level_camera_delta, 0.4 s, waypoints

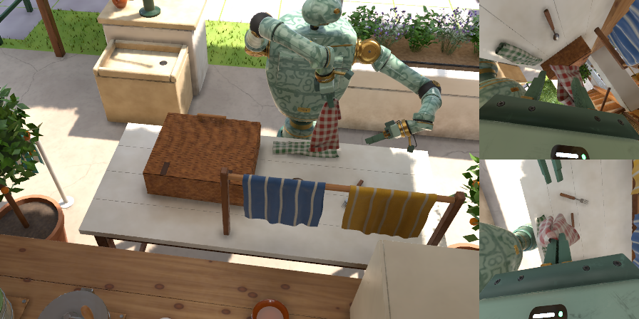R 340 1066 1281, 29 96 -2, -11 1 -99, 2. L 516 1239 1256, -86 51 2, -41 -67 -62, 50. Base. Camera 1474, 0 73 68, 100 0 0

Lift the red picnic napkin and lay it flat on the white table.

R493496503503511501502 L487501503523490501500 B500500500
